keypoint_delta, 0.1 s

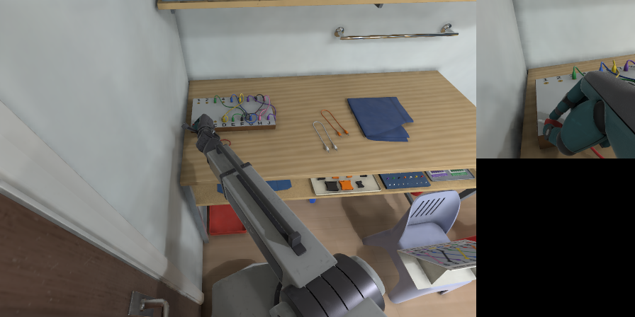R -193 716 722, -60 68 43, 42 -19 89, 0, tips 16 39 122, 16 62 122, 7 33 74, -8 30 66, -17 31 59. Base. Head -5 53. Camera 1606, 0 80 60, 100 0 0

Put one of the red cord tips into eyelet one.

R501504500500500500500500500t501504499i500496500m500500502r500500501l501500503 B500500500
